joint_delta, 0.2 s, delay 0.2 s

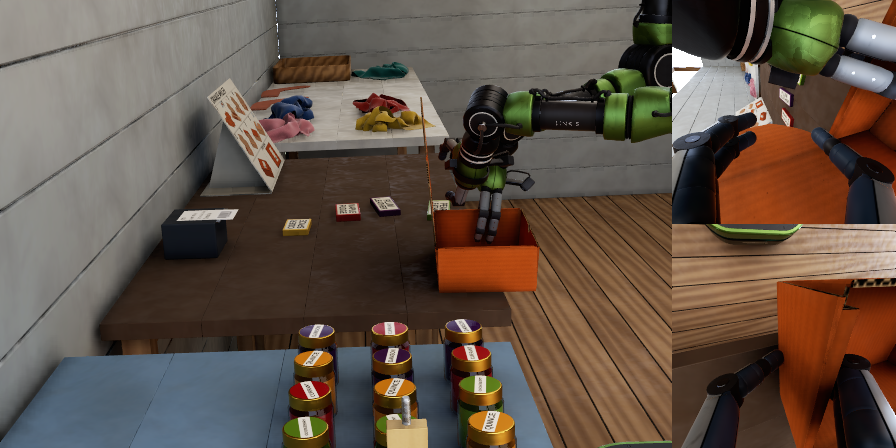R joints -23 -3 88 -25 -85 -63, 454 -83 806, 18 31 -93, -5 95 30, 6, tips 0 -8 144, 12 16 145, -12 14 145. L joints -18 4 88 23 -74 -64, 517 -79 932, 23 -90 -36, 0 37 -93, 60, tips 0 39 146, 12 -38 146, -12 -38 147. Torso joints 738. Base. Camera 656 1639 1326, 5 -96 -27, -100 -4 -5

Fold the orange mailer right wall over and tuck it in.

R488506492482486514494t500505498i500498499m500491496 L476519415514577494501t500501499i500500500m500500500
